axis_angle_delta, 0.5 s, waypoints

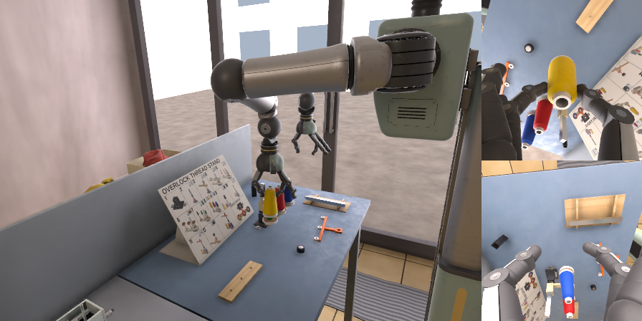R 496 -399 247, 0 0 -100, -100 0 0, 56, tips 0 -38 145, 23 102 129, 0 36 146, -23 103 129. L 452 63 237, 1 0 -100, 86 50 1, 33, tips 0 27 145, 23 -78 145, 0 -24 146, -23 -85 143. Base. Camera 5 944 701, 51 -80 -33, -85 -52 -5

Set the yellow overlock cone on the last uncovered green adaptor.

right position: 0.0 0.0 0.0; gripper: 5.7; thumb: 0.0 0.0 0.0; index: 0.0 0.0 0.0; middle: 0.0 0.1 0.0; ring: 0.0 0.0 0.0
left position: 3.9 -7.8 1.4; rotation: -0.45 -0.89 0.04 0.7; gripper: 1.8; thumb: 0.0 -1.7 -0.5; index: 0.0 0.0 0.0; middle: 0.0 2.5 -1.0; ring: 0.0 -0.3 -0.2
base: 0.0 0.0 0.0
